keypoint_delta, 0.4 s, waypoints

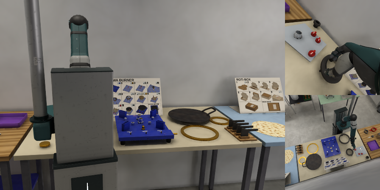R -409 515 1593, 1 100 -1, -24 1 97, 44, tips 15 18 125, 24 76 126, 6 76 126. Base. Camera 1464, 1 26 97, 100 -3 0

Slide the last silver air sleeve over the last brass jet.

R335506521514501512486501491t500500500i500500500m500500500 B500500500
